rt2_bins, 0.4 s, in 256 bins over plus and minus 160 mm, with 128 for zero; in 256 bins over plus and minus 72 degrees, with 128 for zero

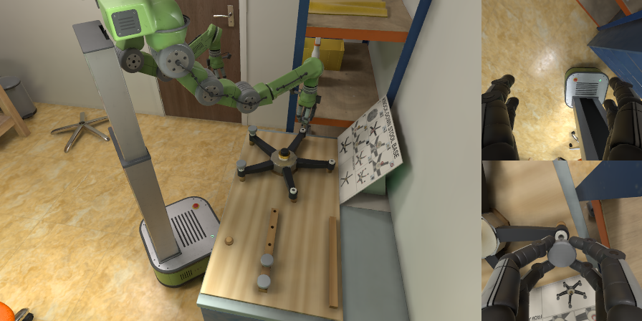R 631 -230 138, 0 0 -100, 87 49 0, 18, tips 20 -16 146, 18 18 146, -18 17 146, -18 -17 146. L 427 276 142, 0 0 -100, 0 -100 0, 126, tips 18 74 147, 18 -74 147, -18 -74 147, -18 74 147. Base. Camera -160 -1105 991, 33 64 -70, 88 -48 -2

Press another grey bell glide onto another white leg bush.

0 126 130 122 128 128 129 250 128 128 128 128 128 128 128 128 128 128 128 128 128 128 128 128 128 128 0 128 128 128 128 128 128 128 128 128 128 128 128 128 128 128
